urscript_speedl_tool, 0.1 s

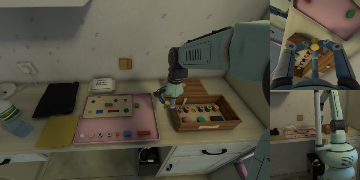R 159 480 379, -1 100 0, -5 0 100, 21, tips 0 -19 146, 16 9 146, -15 9 146. Base. Head -3 46. Camera 617, 0 72 70, 100 0 0

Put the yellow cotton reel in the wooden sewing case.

speedl(in_tool([-0.217, 0.037, -0.038, 0.00, 0.00, 0.00]), a=5)
rq_move(245)
set_thumb([0.000, 0.000, 0.000])
set_index([0.000, 0.000, 0.000])
set_middle([0.000, 0.000, 0.000])
set_base([0.000, 0.000, 0.00])
set_head([0.00, 0.00])
